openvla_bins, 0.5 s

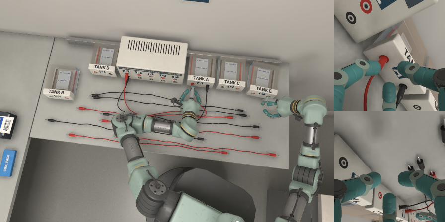R 467 -23 1200, -43 -4 90, -83 42 -37, 25, tips 0 -20 147, 18 11 147, -18 10 146. L 119 -96 1228, 13 -76 63, 6 -63 -77, 26, tips 0 21 146, 18 -11 147, -18 -11 147. Base. Camera 1242, 0 -25 -97

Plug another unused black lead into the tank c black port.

128 128 128 128 128 128 45 128 128 128 128 128 128 128 128 128 128 128 128 128 128 128 47 128 128 128 128 128 128 128 128 128 128 128 128
